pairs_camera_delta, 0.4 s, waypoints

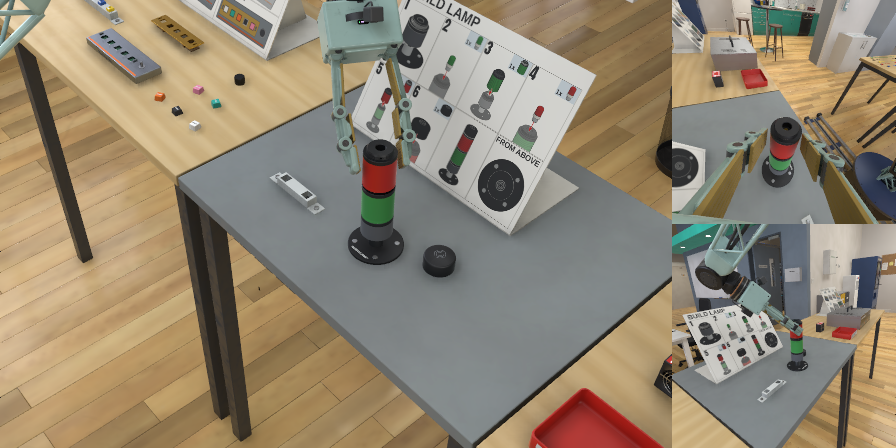R 66 -108 1307, 14 99 -8, -98 13 -15, 66. Base. Camera 1009, 0 -72 -69

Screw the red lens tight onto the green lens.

position x=+1 y=+1 z=-5 rotation rx=+11.3 ry=-18.1 rz=-11.4 | base forward=+0 left=+0 turn_left=+0.0
